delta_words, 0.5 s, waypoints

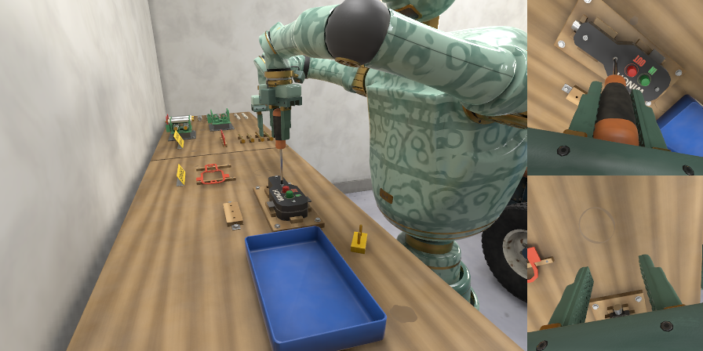R 12 226 1006, 0 100 0, 98 0 22, 50. L 35 177 758, 0 100 0, 58 0 -81, 29. Base. Camera 375, -2 35 93, 100 5 0

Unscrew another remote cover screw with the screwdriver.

R right 0 L left 1 up 1 away 1 ccw 67 close 29 B500500500
